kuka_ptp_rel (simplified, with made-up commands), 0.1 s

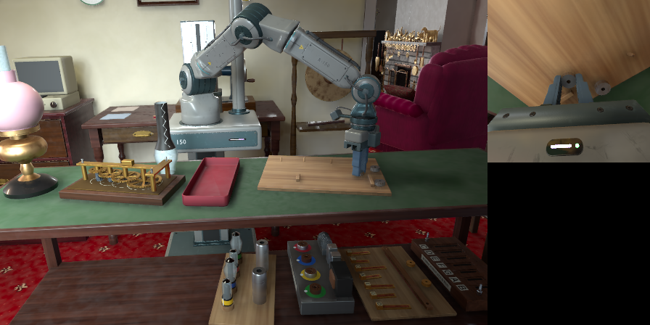R joints -28 59 34 74 -34 57 24, 488 460 28, 0 0 -100, -69 72 0, 23. Torso joints 495. Base. Camera 1424 98 398, -94 4 -33, 5 100 -3

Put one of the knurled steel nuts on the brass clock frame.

PTP_REL {A1 0.37, A2 -1.45, A3 0.46, A4 0.24, A5 0.63, A6 1.14, A7 -0.35}
GRIP(0.5)
